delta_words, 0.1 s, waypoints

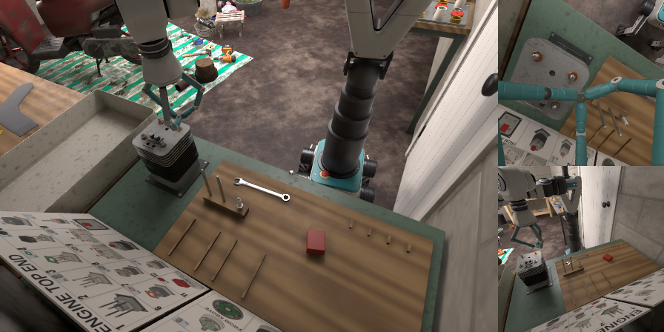R -208 471 521, -2 100 2, 88 2 -47, 10, tips 0 -12 166, 10 6 167, -9 6 166. Base. Camera 662, -6 78 62, 100 7 0

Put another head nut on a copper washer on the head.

R left 51 up 12 away 31 ccw 6 close 10t500500499i498499499m502499499 B500500500
